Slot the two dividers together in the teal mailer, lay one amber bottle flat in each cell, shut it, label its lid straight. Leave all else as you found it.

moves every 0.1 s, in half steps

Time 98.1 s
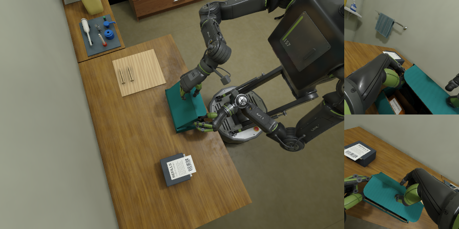C572 R523667324503598483405497468018t515523625i515571625m507543574r490540566l479539560e547644415 L532680298404527502507519598004t518465625i524445627m506447623r490457556l478458551e641689281

R508504503500502500500 L564482508490502498500t497514499i499481498m500485502r500501504l501502503
R507504505500504500500 L563484500482504497500t498509500i499487499r500502507l501502506e542492468
R505504505 L549492486471506493500t499502500i499498500m500495501r500501504l500501505e534482455
R506504503500504500500 L532502475463506492500r500499504e528476450
R506506503t499500499 L525504472461506492500i500502500r500500502l500500502e526470450
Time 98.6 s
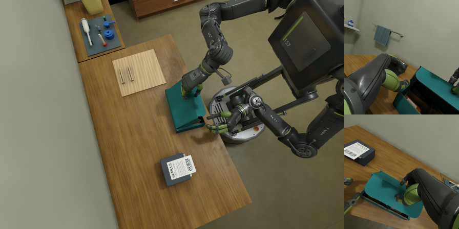C572 R524668325503598483404497471018t515523625i515571625m507543574r490540566l479539560e547645415 L546678297405532499512538592031t515476624i523430625m506432625r490459563l478461557e651686272

R508506503500502502500 L525504470461508490500r500500502l501500502e526468450
R507506505500504502500 L523506467461508490500e526466450
R507506505499504504500t499499500 L520506467461508490500r500501501e522462451
R505504505498502510500 L512506461461508490500r500501501e518458452
R507506505496500514500i500499500 L503508456461508490500e513458456
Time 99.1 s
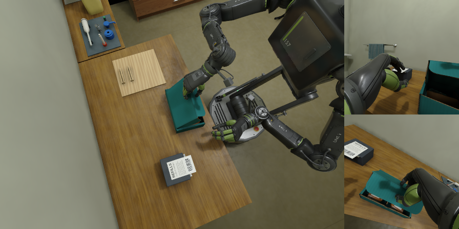C572 R525670326498598482404494473019t515523624i515571625m507543574r490540566l479539560e548647416 L551680287409540493524566571030t515476624i523431625m506431625r490459565l479461559e658676258

R510508504495500517500t501506500i501493499m500500498r500500499l500501498 L496510451459506489500e509458457
R510508504495500519500m500500497r500501498l500500498 L492510448459506489500r500500501
R508508503495500519500t501506499r500500497l500500497 L487512443461508490500
R510508504495500517500t500506499i500493499m500500497l500500498 L482514438461508490500
R510510504495500517500m500500497r500500497l500501498 L480514436461508490500
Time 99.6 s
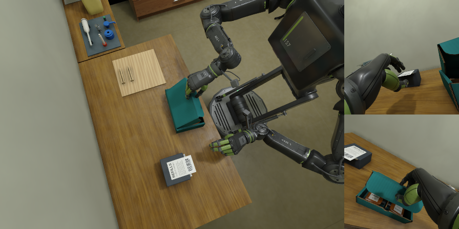C572 R527672326482596478406477474015t515526624i516569625m507543571r490540563l479539557e549650419 L548684271412545483535585540030t515476624i523431625m506431625r490460566l479461559e660665248

R510510504495500519500m500500497l500501498e506510511 L477514440461508490500
R510510504495500519500t501504499m500500497r500500497l501501498e506510511 L465516442467506491500
R510512504495498519500t500502499i500496499r500501498l500501498e507512509 L452518448473506494500
R509514506495500517500t500501500i500497499 L449516465485504495500
R509514506495500517500t501500500i500499500m500500501r500501500l500500501 L454510483
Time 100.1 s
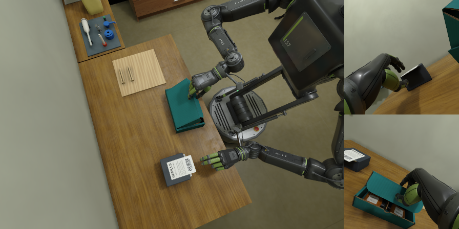C572 R528675327466590473412460475015t515526624i515568625m507543567r490541560l478541554e551654421 L538689256415546475544589514030t515476624i523431625m506431625r490460566l479461559e655661245

R507514505495500519500m500500502r500500502 L475502494
R509514506495500519500m500500503 L492500501
R510512504495500519500t499499500i500499500r500500502l500499502
R508514503495500519500i500499500m500500502r500500502
R508516503495500519500m499500502
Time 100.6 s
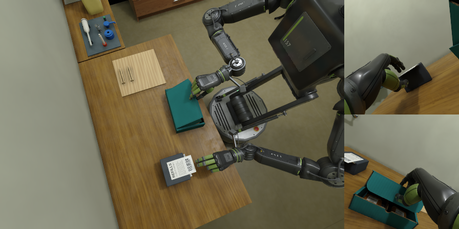C572 R530678327451581469420444478016t515525624i515569625m507543570r491541562l478540557e554658423 L534690255415546475544589514030t515476624i523431625m506431625r490460566l479461559e653662246

R508516503497500520500i500499500l501500501
R506516503495500519500r500500501
R505518505495500517500m500500501e508512501
R505520505495500517500t500499501l500500501e508512501
R505518505495500519500r499499501e510514500
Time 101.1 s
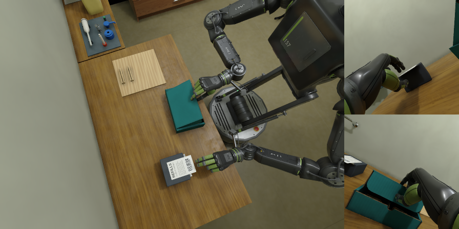C572 R531681328438571465431430480016t515525624i515570626m506543572r491541564l479540558e557662424 L534690255415546475544589514030t515476624i523431625m506431625r490460566l479461559e653663246

R506520503495500519500
R506520503497500518500m500501501
R504518503498500514500 L502496502498500500500
R503516505496502512500
R503516505496502512500
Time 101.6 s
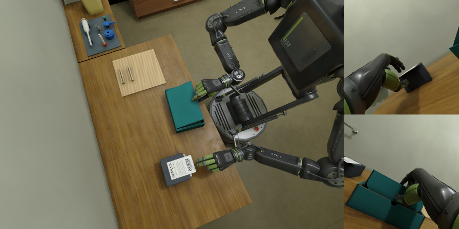C572 R533686328429560463442420483017t515524624i515570626m506544573r490540565l479539558e560666424 L534690255415546475544589513030t515476624i523431625m506431625r490460566l479461559e653662246

R504514503498500510500
R502510502499500506500
hold
hold
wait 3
L499498504
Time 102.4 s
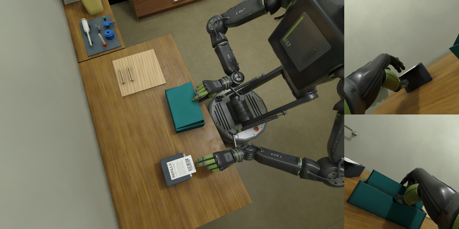C572 R533688328426556462446418484018t515524624i515570626m506544573r490540565l479539558e561668424 L534690255415546475544589513030t515476624i523431625m506431625r490460566l479461559e653662246

hold
hold
hold
Ri500499500 L490496498
R498498502500500498500i500500501 L476496496
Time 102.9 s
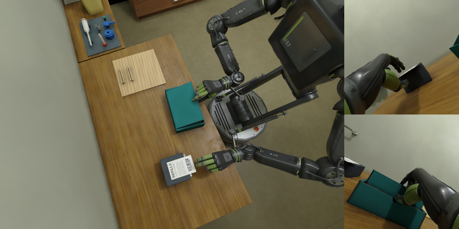C572 R534688328426556462445418484018t515524625i515570626m506544573r490540565l479539558e561668424 L533690255415546475544589513030t515476624i523431625m506431625r490460566l479461559e652663247

R498496502502500490500t500498500i500502500 L470496495
R498492502505500481500t500497500i500503500 L472496498
R498492502506500475500t500497500i500502499e488484500 L474494498e477500504
R500490500506500473500 L478496497
R502490500506500473500 L486496498
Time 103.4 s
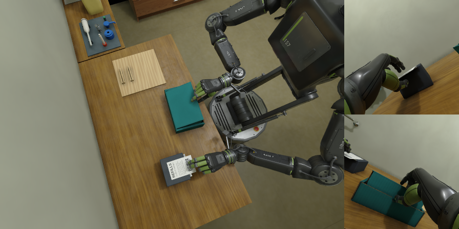C572 R533687328439572466430432480022t515521624i515573626m506544573r490540565l479539558e559665424 L525689253415546475544589513030t515476624i523431625m506431625r490460566l479461559e646664248

R502490500506500473500i500499500m500500501r500500501l500500501
R500492502506500475500
R500494502508500475500
R502502502508500473500m500500501
R506514501506500475500e493492495
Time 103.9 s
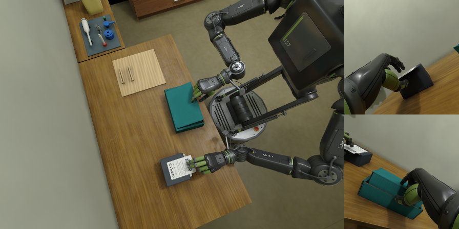C572 R534687328459587472415452476023t515521624i515574626m506544574r490540565l478539559e557663423 L525689253415546475544589513030t515476624i523431625m506431625r490460566l479461559e646664248

R506528503503500480500e498498498
R506536503502500488500
R504532503501500494500i500498500
R504524503i500498499
R502512502i500497499
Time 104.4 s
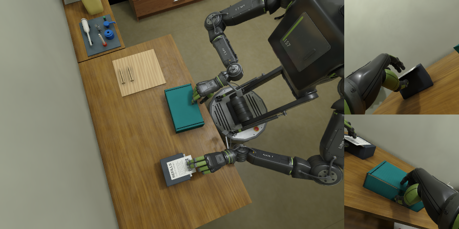C572 R535695328466590473412459476023t515521624i515574625m506544574r490540565l478539559e558664423 L525689253415546475544589513030t515476624i523431625m506431625r490460566l479461559e646664248

hold
Ri500496500
hold
R501498504i500496500 Lt500495500i500504500m501504500
R505480505i500495500
R508458513500498498500 Li500504500
R508448540501486492500i500499500e484462552 Lt500496500i500505500m500504500
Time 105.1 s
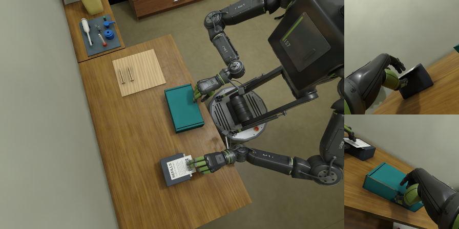C572 R536689330468591473412461474021t515521624i515570626m506544574r490540565l478539559e557663424 L525689253415546475544589513022t516471624i524435625m507435625r490460566l479461559e646664248

R502450565502472488500i500502500e486442599 Lt499496500m500504500
R468458560500464488500e491430608 Li500505500
R432464536499464492500e493428584 Lt500496500i500505500m500504500
R407466513498466498500e490432551 Lt500496500i500505500m500504500
R397468500498470500500e484440522 Lt500496500i500505500m500504500
